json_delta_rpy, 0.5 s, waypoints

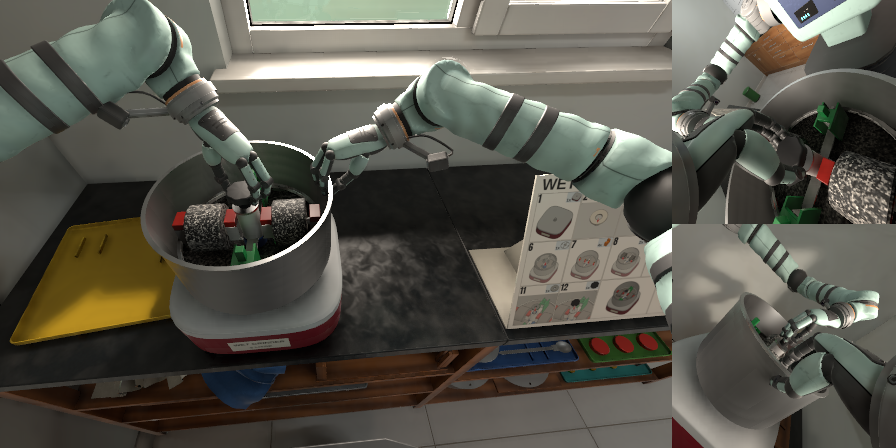R 504 -29 253, -4 37 -93, -11 92 37, 0, tips 13 32 104, 18 44 105, 2 44 105. L 489 102 268, -2 2 -100, 50 87 1, 40, tips 12 -12 105, 18 -66 106, 3 -65 106. Base. Camera 157 -8 563, 66 -7 -75, -8 -100 1

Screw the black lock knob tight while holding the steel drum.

{"right": {"position": {"x": -0.1, "y": 0.6, "z": 0.6}, "rotation": {"roll": 0.1, "pitch": 0.0, "yaw": -0.1}, "thumb": {"thumb_x": 2.3, "thumb_y": 13.9, "thumb_z": -5.6}, "index": {"index_x": -0.9, "index_y": -6.9, "index_z": -2.8}, "middle": {"middle_x": 1.2, "middle_y": -7.1, "middle_z": -4.0}}, "left": {"position": {"x": 0.0, "y": 0.9, "z": -0.2}, "rotation": {"roll": 0.2, "pitch": -0.4, "yaw": 63.3}, "grip": 0.62, "thumb": {"thumb_x": 1.0, "thumb_y": 5.4, "thumb_z": 0.0}, "index": {"index_x": 0.0, "index_y": -4.2, "index_z": 0.0}, "middle": {"middle_x": 0.0, "middle_y": -5.4, "middle_z": 0.0}}, "base": {"forward": 0.1, "left": -0.1, "turn_left": 0.0}}
